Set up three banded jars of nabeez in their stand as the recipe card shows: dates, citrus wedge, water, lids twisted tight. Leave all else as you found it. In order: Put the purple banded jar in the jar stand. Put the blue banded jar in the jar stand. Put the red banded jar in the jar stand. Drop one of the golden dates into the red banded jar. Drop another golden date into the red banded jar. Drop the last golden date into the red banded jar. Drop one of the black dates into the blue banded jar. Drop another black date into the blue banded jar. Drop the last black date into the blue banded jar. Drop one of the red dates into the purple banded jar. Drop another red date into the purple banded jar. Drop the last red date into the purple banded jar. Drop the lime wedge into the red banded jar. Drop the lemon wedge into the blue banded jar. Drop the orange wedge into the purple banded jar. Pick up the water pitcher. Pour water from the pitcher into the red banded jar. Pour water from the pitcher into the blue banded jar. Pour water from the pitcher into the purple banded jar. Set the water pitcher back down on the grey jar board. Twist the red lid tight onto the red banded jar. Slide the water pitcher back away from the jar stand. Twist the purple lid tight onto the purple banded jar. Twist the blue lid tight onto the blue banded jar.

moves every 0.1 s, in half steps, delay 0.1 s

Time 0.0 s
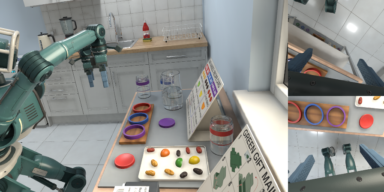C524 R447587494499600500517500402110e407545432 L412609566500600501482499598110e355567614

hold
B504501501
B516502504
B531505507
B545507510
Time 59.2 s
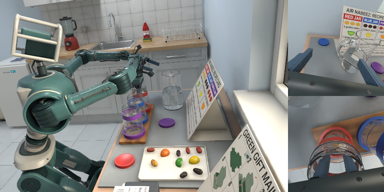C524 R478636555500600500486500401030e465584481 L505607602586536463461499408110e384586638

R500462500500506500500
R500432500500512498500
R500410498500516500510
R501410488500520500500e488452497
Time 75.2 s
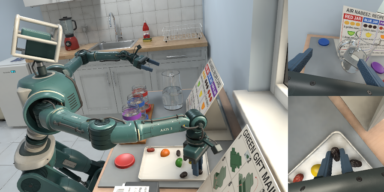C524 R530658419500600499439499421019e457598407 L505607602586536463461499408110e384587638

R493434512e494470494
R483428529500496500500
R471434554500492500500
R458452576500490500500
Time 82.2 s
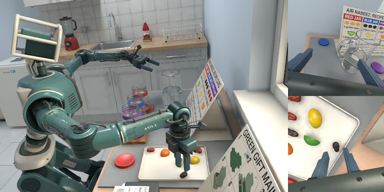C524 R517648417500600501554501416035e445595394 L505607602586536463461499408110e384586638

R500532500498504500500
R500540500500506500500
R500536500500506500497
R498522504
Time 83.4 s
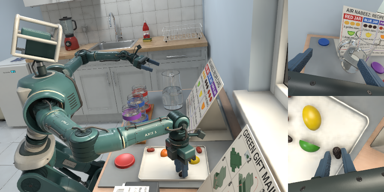C524 R516657419500600500551500414026e445598394 L505607602586536463461499408110e384586638

R500502500500500500497
hold
R500500500500500500497
hold
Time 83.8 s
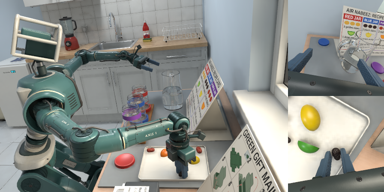C524 R516658419500600500551500414023e445598394 L505607602586536463461499408110e384586638

R500500500500500500497
hold
R500500500500500500497
hold
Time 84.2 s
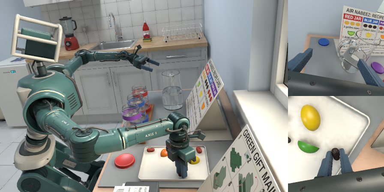C524 R516658419500600500551500414017e445598394 L505607602586536463461499408110e384586638

hold
R500480500
R500458502
R497436512500502500500
R489428527500504500500
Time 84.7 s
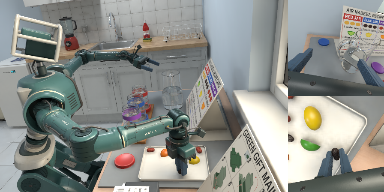C524 R516654419500600500551500414017e445597394 L505607602586536463461499408110e384586638

R477436555500508500500
R468452578500512500500e504478506
R462462592500514500500
R461464598500514500500
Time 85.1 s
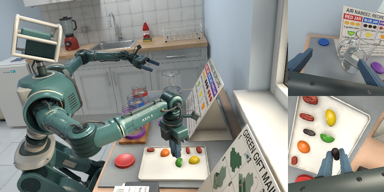C524 R512641430500600500546500411017e446594395 L505607602586536463461499408110e384586638

R459466600500514502500
R459466600500514500500
R459466598502516500500
R459464598502516500500
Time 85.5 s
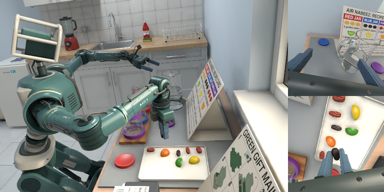C524 R503634450500600499537499407017e450591399 L505607602586536463461499408110e384586638

R459466598500514502500e534478546
R459466600500514502500e535472552
R459466600502516500500e535474558
R459466600502516500500e533474562
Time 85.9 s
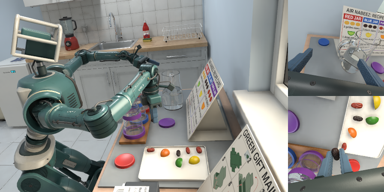C524 R495626471500600499527499404017e457586409 L505607602586536463461499408110e384586638

R461466598500514500500e531472569
R459466598500514500500e528470573
R459466598502514500500e524470579
R459466600502516500500e520470583
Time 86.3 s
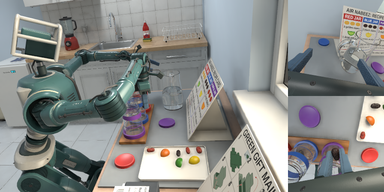C524 R486619492500600499516499401017e464580423 L505607602586536463461499408110e384586638

R459466600500516500500e514468587
R461470598500514500500
R464488586502514500500
R471516571502516500500
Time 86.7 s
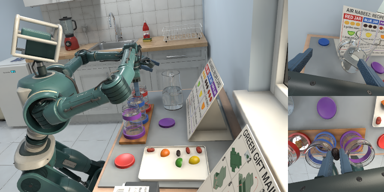C524 R477612516500600499504499400017e467573445 L505607602586536463461499408110e384587638

R482554545502516502500
R491584524500516500500
R498598506500514500500e510538498
R500590502502512500500
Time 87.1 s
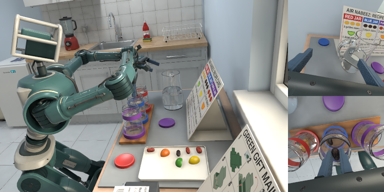C524 R473622524500600499493499400017e469577450 L505607602586536463461499408110e384587638

R500566500502508500500
R500542500500504500500
R500518500500502500500
R500506500
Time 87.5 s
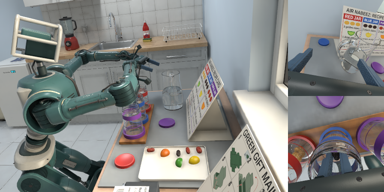C524 R473636524500600500487500401017e470583449 L505607602586536463461499408110e384587638

hold
hold
R500498500500500500510
hold
hold
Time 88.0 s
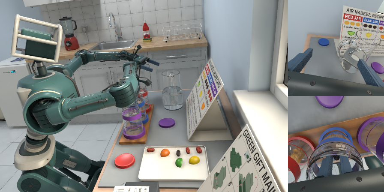C524 R473637524500600500486500401019e470584449 L505607602586536463461499408110e384587638

hold
R500490500500504500500
R500472500500510500500
R500446500500520500500
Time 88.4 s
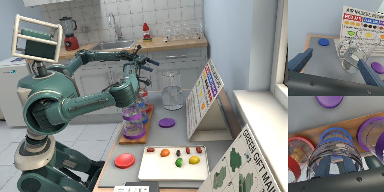C524 R473636524500600500485500401027e470584449 L505607602586536463461499408110e384587638

R500418500500530500500
R504408494500536500504
R509416484500536500500
R522440461500538500500e488466469
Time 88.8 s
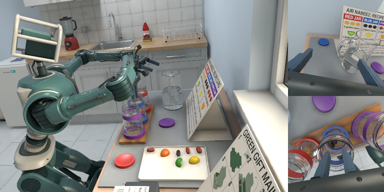C524 R474621524500600500467500406031e469576450 L505607602586536463461499408110e384587638

R537470436500538500500e489482444
R548494416500538500500e490500426
R555506403500540500500e490514420
R557506401500542500500e486514423
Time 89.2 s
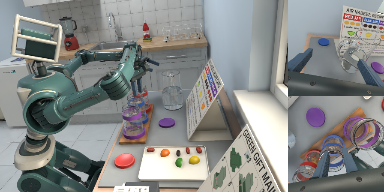C524 R480613512500600500442500418031e466572439 L505607602586536463461499408110e384587638

R557508401500540500500e482512429
R557510401498540500500e479512433
R557516401498542500500e479516437
R555528403500544500500e481522445
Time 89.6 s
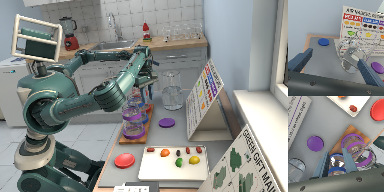C524 R492615491500600500421500439031e463575424 L505607602586536463461499408110e384587638

R553540407500544500500e479526447
R550554413500542500500e482528455
R546564420500542500500
R542574426500542498500
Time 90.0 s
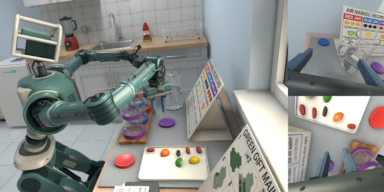C524 R504623471499600500406500467031e459580412 L505607602586536463461499408110e384586638

R541580430498542498500
R539578434498538500500
R535572440500534500500
R526556455500528498500
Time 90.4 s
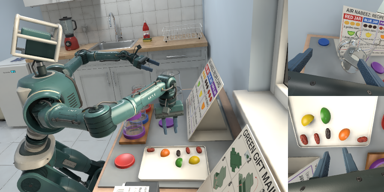C524 R512639456499600500400499497031e456588407 L505607602586536463461499408110e384586638

R517534473500518498500
R509516486500508500500
hold
hold
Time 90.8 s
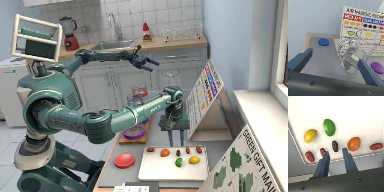C524 R516647449500600500401500511031e455591405 L505607602586536463461499408110e384586638

hold
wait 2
R500510502
R500524502
R500538502e504506504
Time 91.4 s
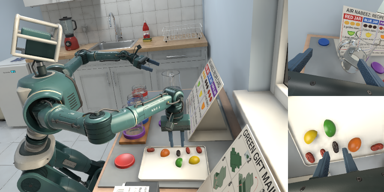C524 R516648449500600500401500511031e455592405 L505607602586536463461499408110e384586638

R502542502
R502536500
R500528500
R500514500
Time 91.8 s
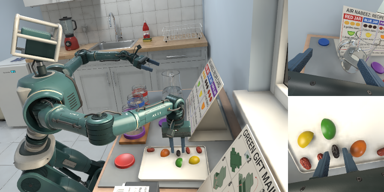C524 R516656449500600500401500511031e456593406 L505607602586536463461499408110e384586638

hold
hold
R500500500500500500497
hold
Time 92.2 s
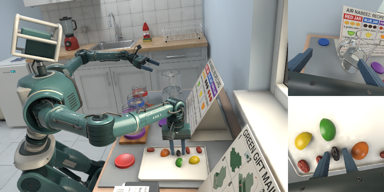C524 R516658449500600500401500511031e456594406 L505607602586536463461499408110e384586638

R500500500500500500497
hold
R500500500500500500497
hold
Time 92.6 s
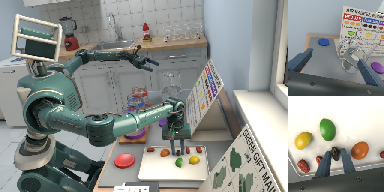C524 R516658449500600500401500511025e456594406 L505607602586536463461499408110e384586638

R500500500500500500497
hold
R500500500500500500497
hold
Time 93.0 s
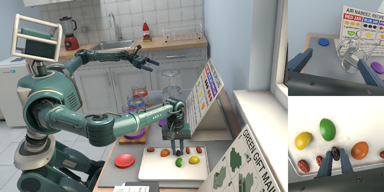C524 R516658449500600500401500511019e456594406 L505607602586536463461499408110e384586638

R500500500500500500497
hold
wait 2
R500482500
R500460502
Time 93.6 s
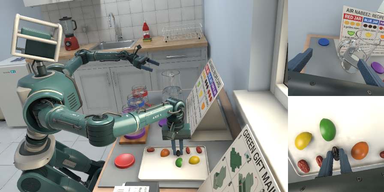C524 R516658449500600500401500511016e456594406 L505607602586536463461499408110e384586638

R496432508
R489416519500498500500
R476416541500482500500
R463430564500466500500e507468516
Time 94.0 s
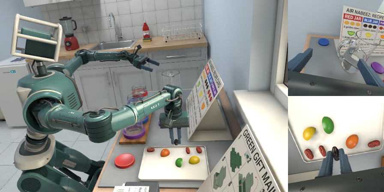C524 R515643452500600500400500509016e456590406 L505607602586536463461499408110e384586638

R454448580500458500500e511468523
R448462589498456500500
R448468591500458500500
R448468591500458500500
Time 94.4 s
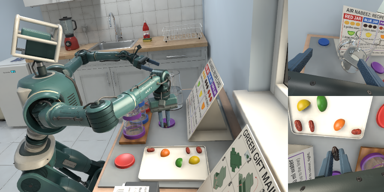C524 R505633469500600500402500479016e458584410 L505607602586536463461499408110e384587638

R448468591500458502500
R449466593500458502500
R446466591500458500500
R446466591500458500500e519472563
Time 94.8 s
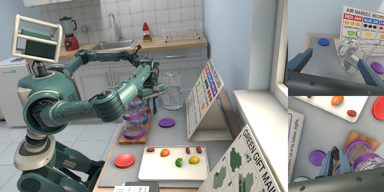C524 R494626488500600500413500451016e463581420 L505607602586536463461499408110e384587638

R446468591500458500500e517472567
R450468591500458500500e516478571
R448468591502456502500e512478576
R448468589502458502500
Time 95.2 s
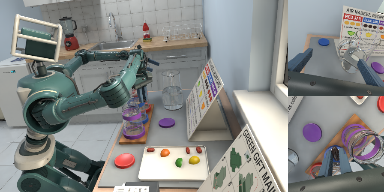C524 R483619507500600499432500426016e466576434 L505607602586536463461499408110e384586638

R454480580500460500500
R463500564500462500500
R478536541500462500500
R491566520500462500500
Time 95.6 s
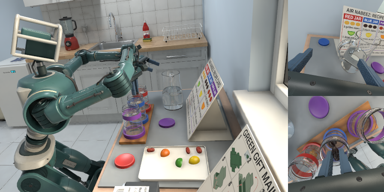C524 R475616523500600500457500410016e468573448 L505607602586536463461499408110e384586638

R498586506500464500500
R500586500502466500500
R500568498502474500500e506528494
R500542500500484500500e502514498
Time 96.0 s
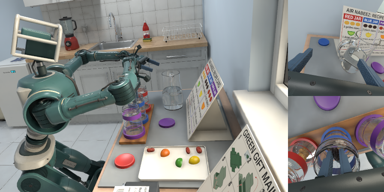C524 R474633524500600500481500402016e470582450 L505607602586536463461499408110e384586638

R500518500500492500500
R500506500
hold
hold
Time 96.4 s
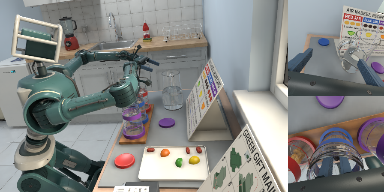C524 R474637524500600500487500401016e470584449 L505607602586536463461499408110e384587638

R500500500500500500510
hold
hold
hold
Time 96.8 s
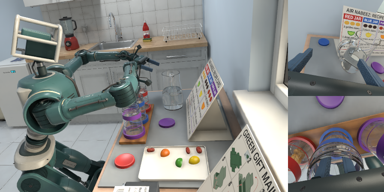C524 R474637524500600500487500401026e470584449 L505607602586536463461499408110e384587638

R500496500
R500482500
R500460500
R500432500
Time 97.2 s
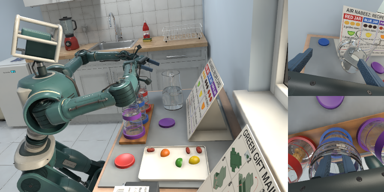C524 R474635524500600500487500401026e470583449 L505607602586536463461499408110e384587638

R500410500500498500510
R502402490
R505408476500498500500
R511438447500498500500
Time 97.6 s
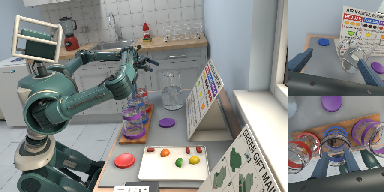C524 R474616523500600500488500401036e469576450 L505607602586536463461499408110e384587638

R516470421e491490432
R521496401498498502500e488502411
R525510393498496502500
R525516391500496500500
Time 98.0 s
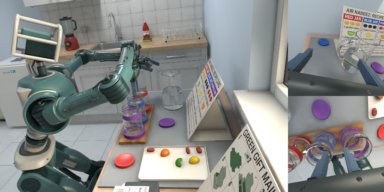C524 R478610506500600500489500401036e466573437 L505607602586536463461499408110e384586638

R525518391
R523526393498498500500
R523538397
R521554407500498500500
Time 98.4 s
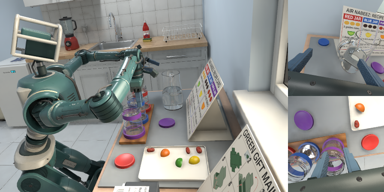C524 R483617480500600500492500400036e459581412 L505607602586536463461499408110e384586638

R518570417500496500500
R515586429e463534446
R513594443
R510592453500498500500
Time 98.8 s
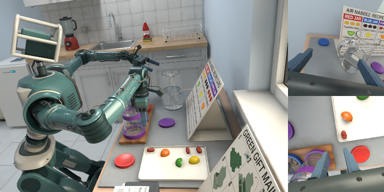C524 R486631466500600500493500400036e453588402 L505607602586536463461499408110e384587638

R508584464
R505560476
R503534486
R502514494
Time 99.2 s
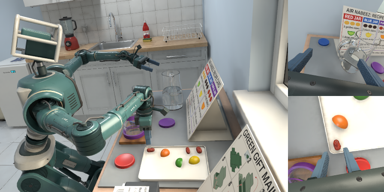C524 R487646460499600500494500400036e448594396 L505607602586536463461499408110e384587638

hold
R500500500
hold
R500502500
R500516500500504500500
R498532502500508500500
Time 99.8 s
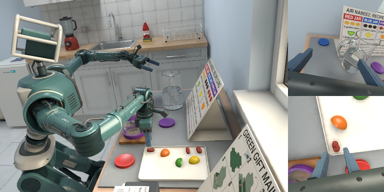C524 R488648459500600500494500400036e447595396 L505607602586536463461499408110e384587638

R498540502500510500500
R498538500500510500497
R500524498500508500500
R500510494500504500497
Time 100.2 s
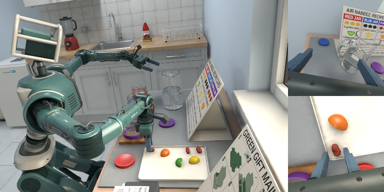C524 R487655459500600500488500401033e447597396 L505607602586536463461499408110e384587638

R500500494
R500500494500500500497
R500502496
R500506498
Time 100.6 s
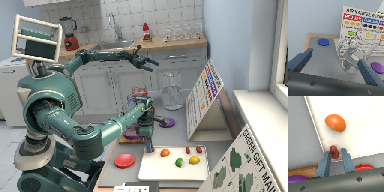C524 R487656458500600500486500401027e447598395 L505607602586536463461499408110e384587638

R500510500
R500510500
hold
hold
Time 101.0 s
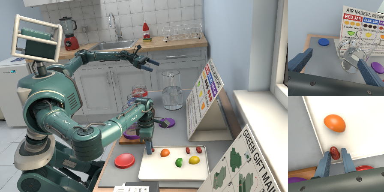C524 R487658458500600500486500401027e447598395 L505607602586536463461499408110e384587638

R500500500500500500497
hold
R500500500500500500497
hold
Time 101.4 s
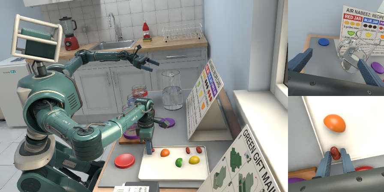C524 R487658458500600500486500401024e447598395 L505607602586536463461499408110e384587638

R500500502500500500497
hold
R500500500
hold
